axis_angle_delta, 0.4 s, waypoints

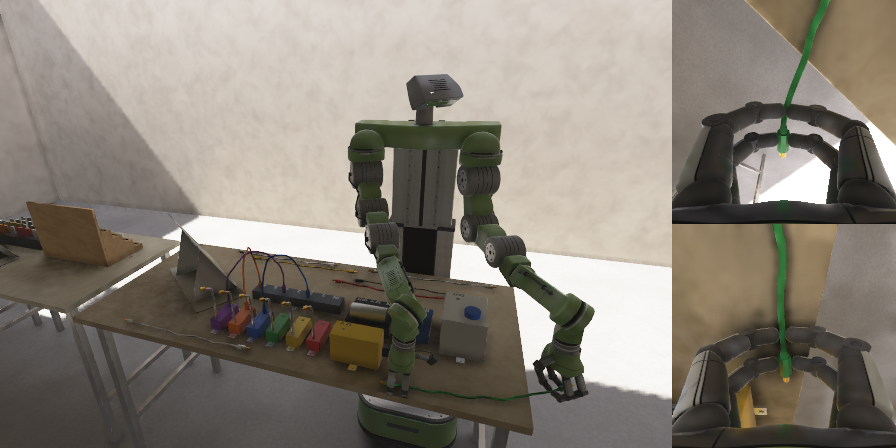R 630 26 -2, 0 -6 -100, 100 6 0, 5, tips 18 -11 130, 18 9 131, -18 15 131, -18 -14 131. L 554 429 23, -4 5 -100, -81 -59 0, 0, tips 18 9 130, 18 -7 130, -18 -13 130, -18 12 129. Base. Camera 1449 133 827, -88 -29 -38, -30 95 -3

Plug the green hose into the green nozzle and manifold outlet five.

right position: -0.1 -0.1 -0.2; rotation: -0.70 0.72 -0.05 0.2; gripper: 0.0; thumb: 0.0 0.6 -0.2; index: 0.0 -0.8 -0.3; middle: 0.0 -0.6 -0.3; ring: 0.0 0.6 -0.3
left position: 0.0 0.0 0.0; gripper: 0.0; thumb: 0.0 -1.8 -1.4; index: 0.0 2.7 -2.3; middle: 0.0 2.7 -2.0; ring: 0.0 -2.6 -2.0
base: 0.0 0.0 0.0
